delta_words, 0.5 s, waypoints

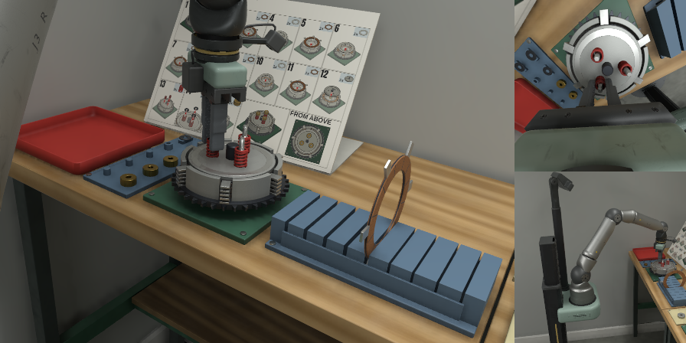R -46 282 701, 0 100 0, 44 0 -90, 20. Camera 372, 3 43 90, 100 -7 0

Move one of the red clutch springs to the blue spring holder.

R up 16 close 20
